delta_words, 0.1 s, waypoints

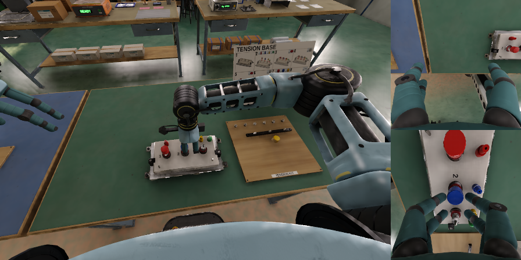R -22 473 264, 0 100 0, -14 0 99, 32, tips 18 -24 131, 19 24 131, -19 24 131, -19 -24 131. L -400 259 202, 0 100 0, 99 0 13, 112, tips 19 66 131, 19 -66 131, -19 -66 131, -19 66 131. Base. Camera 570, 0 82 58, 100 0 0

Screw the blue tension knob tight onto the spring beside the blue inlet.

R left 5 away 10 ccw 36 open 1t500500500i500500500m500499500r500500500 L right 0 tipaway 0 B500499500
